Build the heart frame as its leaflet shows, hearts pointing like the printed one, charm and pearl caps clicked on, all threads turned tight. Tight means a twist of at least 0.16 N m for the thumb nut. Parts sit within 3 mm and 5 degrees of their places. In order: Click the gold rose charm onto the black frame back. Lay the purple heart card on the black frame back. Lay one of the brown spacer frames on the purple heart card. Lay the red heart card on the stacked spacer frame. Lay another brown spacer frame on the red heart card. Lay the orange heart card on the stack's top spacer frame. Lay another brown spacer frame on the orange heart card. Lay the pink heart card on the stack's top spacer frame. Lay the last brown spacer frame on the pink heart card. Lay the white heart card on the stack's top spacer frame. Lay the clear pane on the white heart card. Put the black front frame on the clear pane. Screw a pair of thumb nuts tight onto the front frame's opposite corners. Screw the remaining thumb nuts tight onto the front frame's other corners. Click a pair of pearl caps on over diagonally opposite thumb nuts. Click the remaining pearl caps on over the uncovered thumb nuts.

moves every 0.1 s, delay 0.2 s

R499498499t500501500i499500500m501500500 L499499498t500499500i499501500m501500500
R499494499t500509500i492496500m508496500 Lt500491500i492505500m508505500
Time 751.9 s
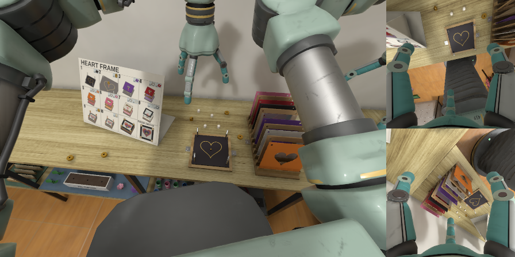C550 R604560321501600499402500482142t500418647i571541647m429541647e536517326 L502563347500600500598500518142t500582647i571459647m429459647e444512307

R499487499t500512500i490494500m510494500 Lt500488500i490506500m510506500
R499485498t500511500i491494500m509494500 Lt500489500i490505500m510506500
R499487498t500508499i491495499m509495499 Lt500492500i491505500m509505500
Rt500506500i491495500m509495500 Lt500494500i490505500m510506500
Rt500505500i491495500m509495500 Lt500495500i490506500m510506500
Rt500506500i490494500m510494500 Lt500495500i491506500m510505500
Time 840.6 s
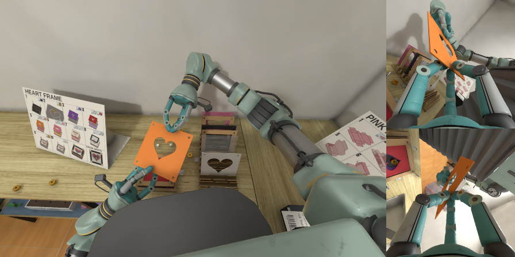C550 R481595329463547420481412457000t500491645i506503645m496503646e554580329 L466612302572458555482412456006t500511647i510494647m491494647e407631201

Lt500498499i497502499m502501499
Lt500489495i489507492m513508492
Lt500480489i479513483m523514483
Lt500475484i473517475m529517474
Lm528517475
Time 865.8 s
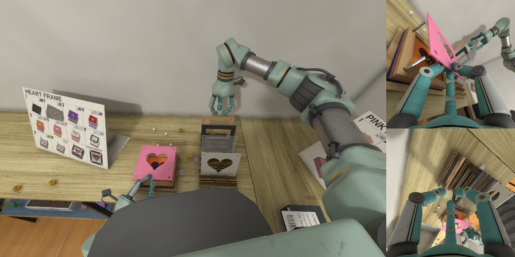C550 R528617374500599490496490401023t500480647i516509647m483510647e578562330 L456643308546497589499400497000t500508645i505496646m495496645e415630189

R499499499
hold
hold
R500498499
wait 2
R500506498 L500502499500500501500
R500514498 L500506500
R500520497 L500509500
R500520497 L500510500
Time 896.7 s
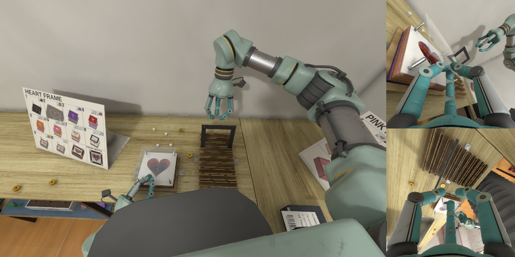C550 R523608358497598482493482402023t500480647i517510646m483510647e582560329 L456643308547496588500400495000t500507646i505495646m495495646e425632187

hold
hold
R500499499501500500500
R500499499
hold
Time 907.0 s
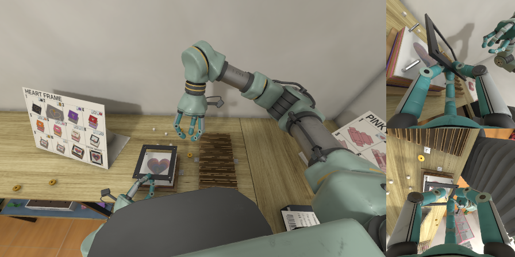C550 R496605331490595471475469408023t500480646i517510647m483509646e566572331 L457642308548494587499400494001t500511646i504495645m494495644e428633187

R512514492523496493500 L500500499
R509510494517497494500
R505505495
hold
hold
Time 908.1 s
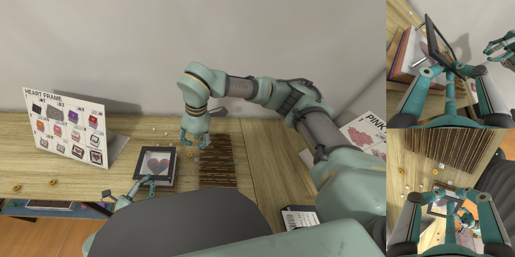C550 R500611329500600500478500402023t500480646i517510647m483509646e569567331 L456644308547496588500400495001t500511646i504495645m494495644e429633187

L500510499501500501500
L500511499
hold
hold
hold
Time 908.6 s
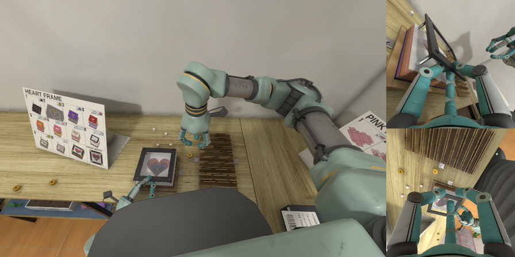C550 R500611329500600500478500402023t500480646i517510647m483509646e569567331 L456647308547495588502400494001t500511646i504495645m494495644e431633188

hold
hold
L501500499496500500500t500487493i486509490m513508491
L501500499492499499500t500499500i499500500m501500500
L501500499488499499500t500501500i501499500m499499500
L500499498487499499500t500502500i502499500m498499500
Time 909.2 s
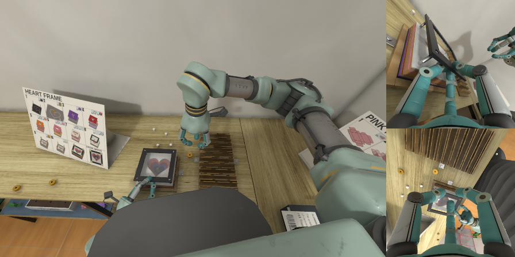C550 R500611329500600500478500402023t500480646i517510647m483509646e569567331 L456648308547497588502400495002t500512646i504495646m493495644e431634188

L496499491t500503499i503498499m498499499
L491499483
L488499476m500499500
L488498475498500500500t500499500i502498501
L491495479495500501500
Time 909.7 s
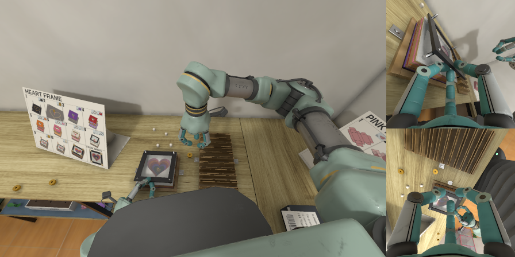C550 R500611329500600500478500402023t500480646i517510647m483509646e569567331 L455649306546508588501400508009t500516646i507494645m490494644e420630186

L494489486493500500500i503499501m499500501e459481495
L499482495493501500500i504499501m497500501e470488500
L502482501493500499500t500501500i504500501m497499501e495498501
L504483505493500500500i503500500m497499501e516508502
L506486510493499500500i502500500e529515506
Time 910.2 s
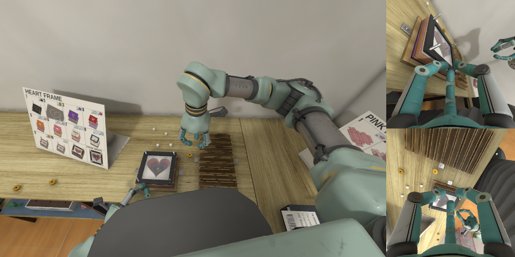C550 R500611329500600500478500402023t500480646i517510647m483509646e569567331 L452646300547514587501401515012t500515646i511492646m489493645e412624181

L512490519e537522517
L517496525e537524525
L516505522498499500500i501500500e527519523
L512513514
L507516505
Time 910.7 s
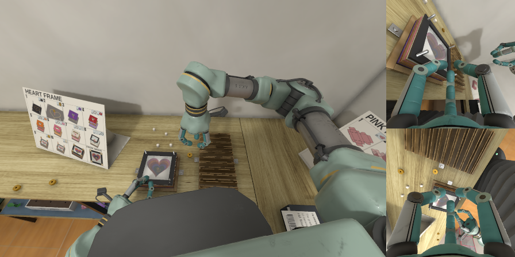C550 R500611329500600500478500402023t500480646i517510647m483509646e569567331 L456642306546519587501402521015t500516646i513492646m487492646e421629184

L503514501
L501509499
L498501497502500501500
L492488491507500500500m499500501
L487478487511500500500i501497501
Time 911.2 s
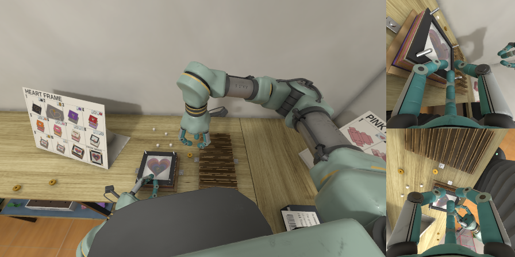C550 R500611329500600500478500402023t500480646i517510647m483509646e569567331 L458647308546520587501402522014t500516646i513494646m487492646e424632187

L488479488
hold
hold
L500496499
Li500501500
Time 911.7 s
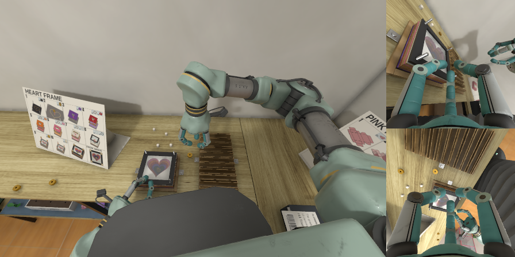C550 R500611329500600500478500402023t500480646i517510647m483509646e569567331 L454642305546512588501401513016t500516646i514492647m486492647e416628184

hold
hold
hold
R497511508500486500500t500498500i503501500m497502500 L493479496500502502500t500502500i501499500m499499500
R494524517500473500500t500493500i507504500m493504500 L486462493500504505500t500510500i509495500m491495500
R491535525500461500500 L477458496498510511500t500511500i509494500
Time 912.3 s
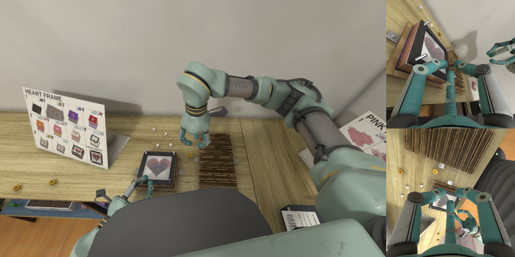C550 R500611329500600500479500402023t500480646i517510646m483509646e569567331 L454641305546512588501401513016t500516646i514492647m486492647e415627184

R490539528500456500500 L472466502496515518500t500508500
R491541527501455500500i502501500 L470476508494520523500m496498500
R491543525501454501500 L469481512494522525500
R493546521501454501500 L469484513494522526500
R494547517501454501500 L470484513494522526500
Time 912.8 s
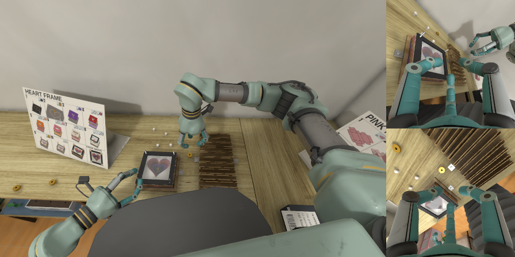C550 R497625338501600499529499404037t500473646i523514647m477513646e567569331 L446629305556524579521403515037t500527646i523487647m477487647e401623188

R496548514501454501500 L470485512494522527500
R497546512500456501500 L470484512493523527500
R499534509500467500500 L470484512493523527500
L470484512493523527500
R500507502 L470484512494522527500
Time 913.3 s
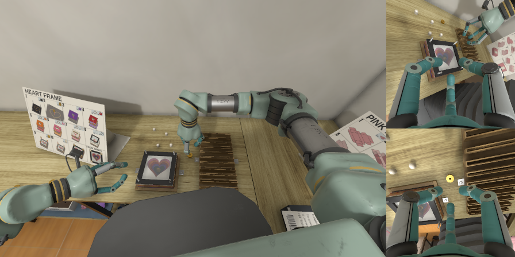C550 R495643345500600499578500437038t500473646i523514647m477513646e564574331 L435625310564551557557418510038t500527647i523486647m477487647e373605209

L471484512494522527500
L471484512494522526500
R501499499 L471484512493523526500
L472484512493523526500
L472484513493523527500
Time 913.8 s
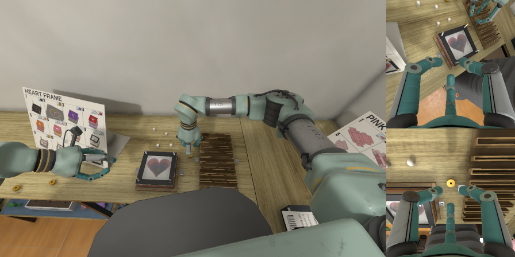C550 R495646345501600500585499447038t500473646i523514647m477513646e562575330 L423620314555576534582443495038t500527647i523486647m476487647e361587229

L473484513494523527500
L473484513494522527500
L473484512494522527500
L474484512493522527500
L474484512493522527500
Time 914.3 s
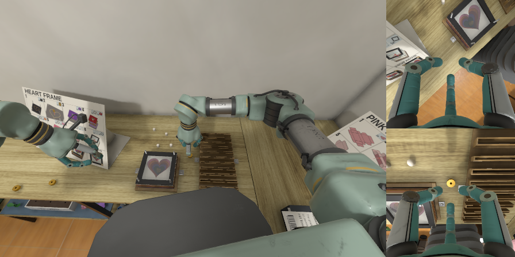C550 R495647345501600500584499446038t500473646i523514647m477513646e562575330 L412616318532594513592473471038t500527647i523486647m476487647e361577248

L473486511493519525500
L465496505494502519500
L457507498496481511500
L450516491498464505500
L447520488500455502500e491513472
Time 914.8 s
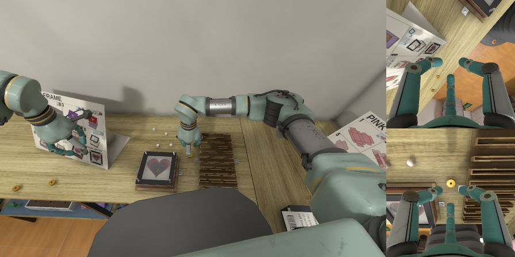C550 R495647345501600500584499446038t500473646i523514647m477513646e562575330 L399612322503600501589498454038t500527647i523486647m476487647e362565261

L446522487500452501500
L446523488500451500500
L447524488500451500500
L448525488500450500500
L450529488500451501500
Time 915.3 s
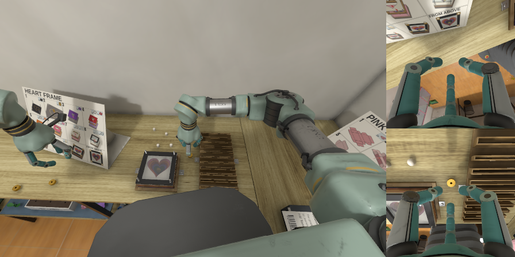C550 R495646345501600500584499446038t500473646i523514647m477513646e562575330 L379620318501600500599499510038t500527647i523486647m476487647e359567252

L452532489500451501500
L456537490500451501500
L459540490501451501500
L461543491501451501500e507526496
Re499503499 L464542491500453501500
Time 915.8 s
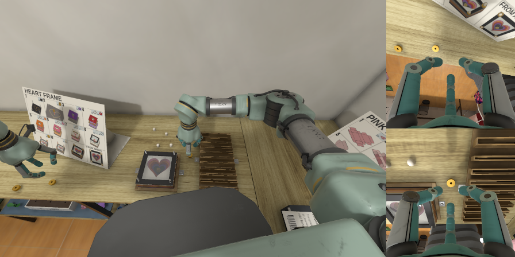C550 R495646345501600500584499446038t500473646i523514647m477513646e563575330 L360633315501600500572500569038t500527647i523486647m476487647e358572244

L474531493500465501500
L485518495500479501500
hold
hold
hold
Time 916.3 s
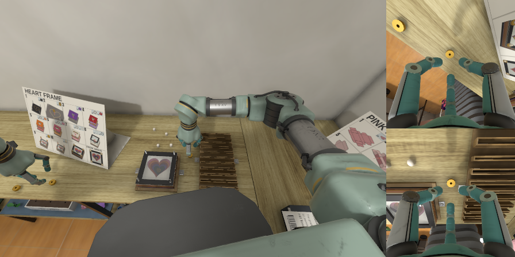C550 R495646345501600500584499446038t500473646i523514647m477513646e563576330 L349646312500600500531500595038t500527647i523486647m476487647e361580242

hold
hold
hold
hold
L502497499
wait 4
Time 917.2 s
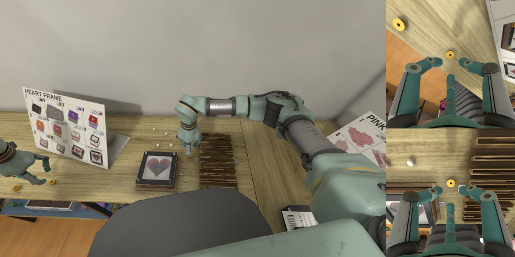C550 R495646345501600500584499446038t500473646i523514647m477513646e563576330 L349646312500600500530500595038t500527647i523486647m476487647e360580242

R502513499 L500513499
R503527500501500501500 L500527499
R503538500 L500537499
R502538500 L501538499
R501531500 L501531500
R501524499 L501523499
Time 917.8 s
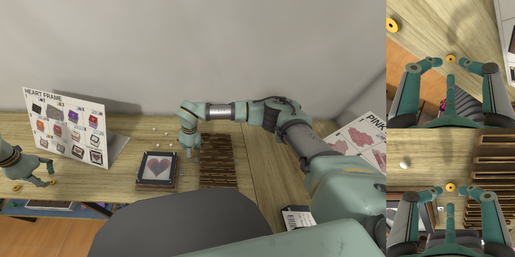C550 R495654346500600500584500446038t500473646i523514647m477513646e562580329 L348654312500600500530500595038t500527647i523486647m476487647e362583243

R501514499500500500500 L501513499
hold
hold
hold
L501499499
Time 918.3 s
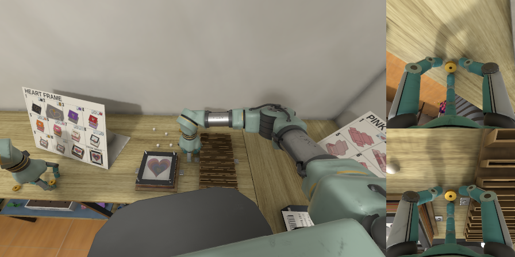C550 R495662346500600500584500446038t500473646i523514647m477513646e561585327 L348662312500600500530500595038t500527647i523486647m476487647e364588244

hold
hold
hold
R502499500
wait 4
Rt500504500i496498500m504498500 Lt500495500i496503500m505503500
hold
Ri496497500 Lt500495500i496503500m505503500
Rt500504500i496497500m504498500 Lt500495500i495503500m505503500
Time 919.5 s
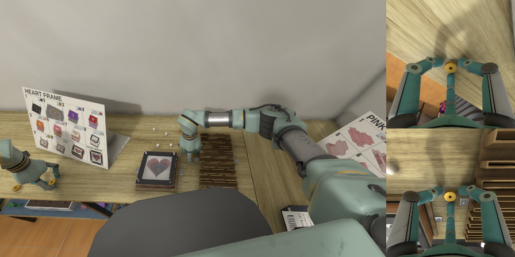C550 R495662346500600500584500446034t500475646i522513647m478513646e561585327 L348662312500600500530500595034t500525647i522487647m478488647e364588244

R501498499i496497500m504498500 Lt500495500i495502500m505503500
Rt500504500i496498500m504498500 Lt500495500i495502500m505503500
Rt500504501i495498500m504498500 Lt500497500i495503500m502501499
Ri496498500m504497500 Lt500497499i496503498m505503497
Rt500501500i499499500m501499500 Lt500493496i491506494m511506494
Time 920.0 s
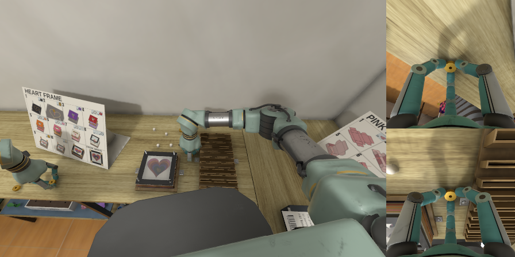C550 R495662346500600500584500446022t500481646i516509647m483510647e561585327 L348662312500600500530500595021t500518647i516490647m484491648e364588244

Rt500504498i494496497m506496497 Lt500490495i488507493m514508493
Rt500508495i489493493m511493493 Lt500492496i490505495m511506495
Rt500511495i486492492m514492492 Lt500493497m510505495
Rt500510495
hold
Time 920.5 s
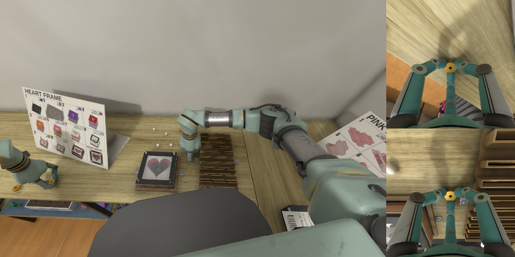C550 R495662346500600500584500446019t500482646i515508646m485509646e561585327 L348662312500600500530500595019t500517646i516491647m485492647e364588244

hold
R501493499500485500500 L508481499500484500500
R501487499500469500500 L517465499500468500500i489506495
R501481499500456500500 L533458498500454500500t500492496i489506494
R500478498500450500500 L548462497500448500500i488507493m511506494
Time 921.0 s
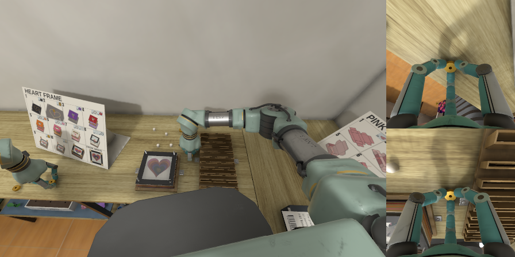C550 R495662346500600500588500452018t500482646i515508646m485509646e561585327 L349660312500600500524500597019t500517646i516491647m485492647e364588244

R499478498500448500500 L559470497500446500500t500491496i487507493m513507494
R498478498500448500500t500506497 L564473498500445500500t500490496i486508493m514507493e501502501
R495479498500447500500t500503499i495498497 L566477498500445500500e501499506
R494480497500447500500t500495504i505504505m495504505 L567479497500445499500e502498511
R492480497500447500500t500497504i503503505m496503505e491479505 L568482497500445499500t500490495e504500516
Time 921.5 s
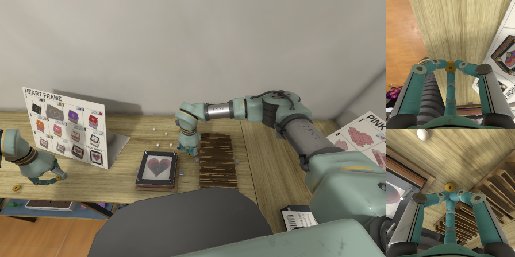C550 R495654346500600500599500515000t500490642i506502642m493503641e561575330 L367647312499600500458499591018t500517646i516491646m485492647e362586241

R492480496500447500500t500498503i502502504m497502504 L568484497500445499500e505500520
R491481495500447500500t500503501i498499501m501499501 L569487497500445499500e508502525
R492483496500454500500t500504500i496498500m503498500 L560489497500452499500e508502525
Rt500505500i496498500m504498500 L540492498500468500500
R498494498500484500500t500505500i496498500m504498500
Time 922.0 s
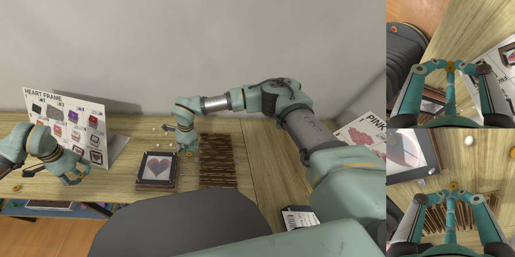C550 R491647344500600500566500575005t500489646i508505647m490506646e558566332 L393642311500600501409500540018t500517646i516491647m486492647e363585246

Rt500504500i497498500m504498500
Rt500501499i497498498m502499499 L503498499500498499500
Rt500505498i493496496m506497497 L502499499500499499500
hold
Rt500505498m506497497 L501499499
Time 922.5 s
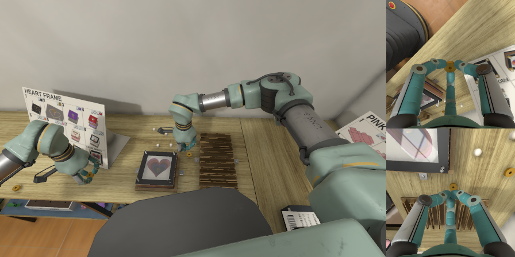C550 R490645344500600500550500587000t500492647i506504647m493504647e556563333 L400640311500600500402500521018t500517646i516491647m486492647e365586250

L501498499
R501493499500490500500t500501499i497498498m502499498 L501489499i485508492m513507493
R501484499500477500500t500491499i507503499m493504499 L501476499
R503484501500464500500t500485500i515508500m486508500 L501473499
R507492503500458500500t500482500i517509500m485509500 L501479499
R510505505500455500500
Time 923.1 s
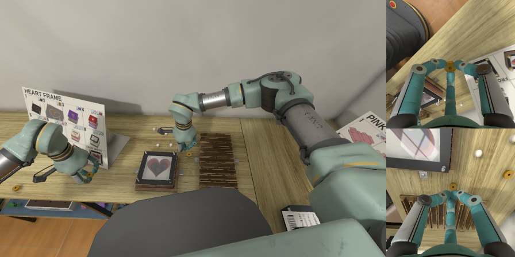C550 R490644344500600500543500590001t500491647i507504647m492505646e556561333 L400638311500600500402500520018t500517646i516491646m486492647e364585250

R512514506500455500500
R510515505500463501500
hold
hold
R502501499500496500500
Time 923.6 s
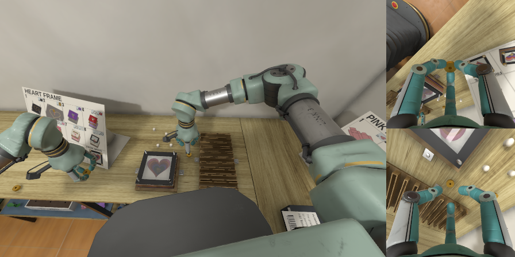C550 R493645346500600500488500599037t500473647i523513647m477513646e557558334 L400634311500600500402500520018t500517646i516491646m486492647e363582251

hold
hold
hold
hold
R501513499
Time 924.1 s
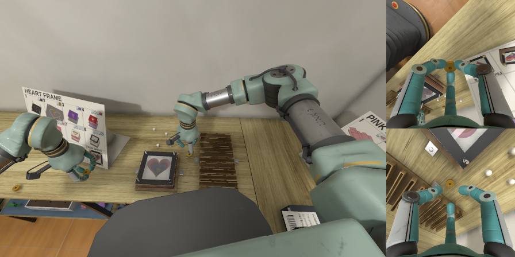C550 R494646346500600500478500598038t500473647i524513647m477514646e557558334 L400633311500600500402500520018t500517646i516491646m486492647e363582251

R501527499
R501537498
R501538499
R501532499
R501524499
R501514499
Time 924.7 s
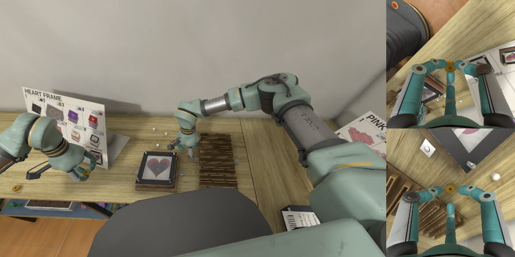C550 R494655346500600500478500598038t500473647i524513647m477514646e556565333 L400634311500600500402500520018t500517646i516491646m486492647e363582251

hold
hold
hold
hold
Rt500504500i496498500m503498500
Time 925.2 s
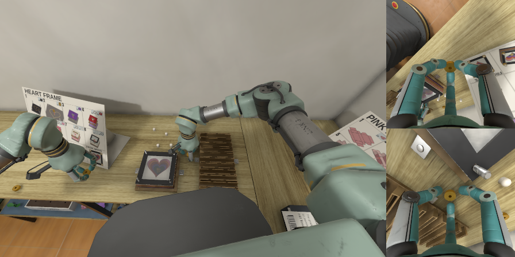C550 R494662346500600500478500598038t500473647i524513647m477514646e554569332 L400633311500600500402500520018t500517646i516491646m486492647e363582251

Rt500505500i495498500m504498500
Rt500505500i495498500m504498500 Lt501491496i484508491
Rt500505500i495497500m504498500
Rt500505500i495497500m504498500
Rt500505500i495497500m504497500
Rt500505500i495497500m504497500
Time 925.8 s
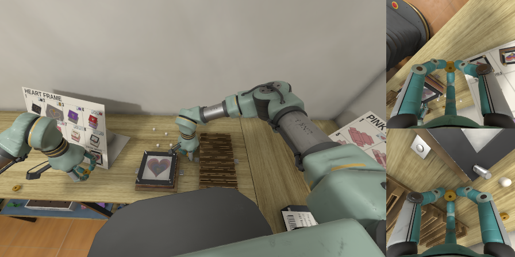C550 R494662346500600500478500598025t500480647i518510647m482511646e554569332 L400634311500600500402500520018t500517646i515491646m485492647e363582251

Rt500501499i498499499m501499499
Rt500505497i493496496m506496497
Rt500509495i488493493m511493494
Rt500512495i486492492m514492493
Rt500511495i487492493
